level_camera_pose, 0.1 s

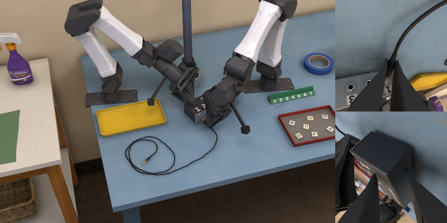R 54 1108 1111, 73 63 -27, -37 70 61, 41. L 122 1123 1015, -51 85 12, -76 -39 -52, 11. Camera 1152, -2 72 69, 100 2 0
R513777528573563473463570561041 L530781504449585512424461448011

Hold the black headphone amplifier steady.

R513777528573562473463570561040 L530781504449585512424461448001
